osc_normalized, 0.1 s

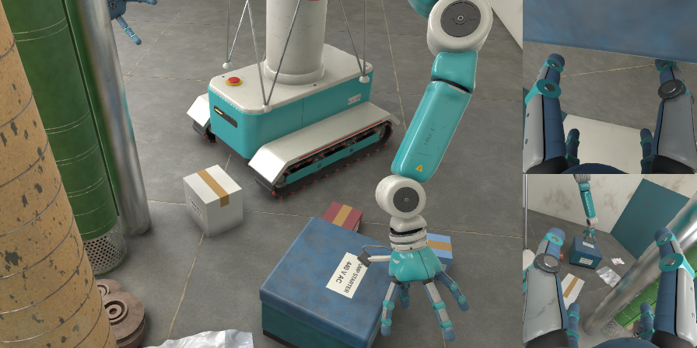R 422 -121 461, -3 100 -7, 97 1 -24, 126, tips 0 -73 123, 72 0 123, 0 72 123, -72 0 123. L 314 732 156, 13 55 -82, -35 -75 -56, 126, tips 0 73 123, 73 0 123, 0 -73 123, -73 0 123. Camera 824 950 840, -47 -63 -61, -80 60 0

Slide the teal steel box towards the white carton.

[0.000, 0.000, 0.000, 0.000, 0.000, 0.000, -1.00, 0.000, 0.000, 0.000, 0.000, 0.000, 0.000, 0.000, 0.000, 0.000, 0.000, 0.000, 0.000, 0.025, -0.043, -0.008, 0.004, 0.006, -0.007, -1.00, 0.000, 0.000, 0.000, 0.000, 0.000, 0.000, 0.000, 0.000, 0.000, 0.000, 0.000, 0.000]
